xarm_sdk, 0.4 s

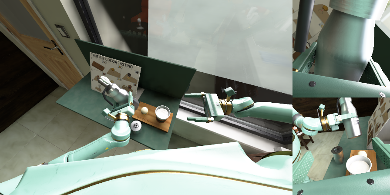R 297 -223 273, 22 96 -17, 98 -22 1, 110. L 421 84 217, 100 -2 -8, 2 -88 47, 79. Base. Head -6 55. Camera 97 -8 661, 57 -6 -82, -10 -99 0
right.set_servo_cartesian([297.4, -222.8, 273.0, 177.8, -80.4, 79.4])
right.set_gripper_position(848)
left.set_servo_cartesian([420.7, 83.7, 217.1, 99.8, -61.5, 80.1])
left.set_gripper_position(613)
base.move(0.0, 0.0, 0.0)
head.move(-6.0, 55.1)

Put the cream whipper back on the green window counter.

right.set_servo_cartesian([297.0, -223.0, 273.0, 177.4, -80.4, 79.7])
left.set_servo_cartesian([432.3, 137.9, 179.9, 140.6, -83.3, 48.0])
left.set_gripper_position(478)
base.move(0.0, -0.2, 0.0)
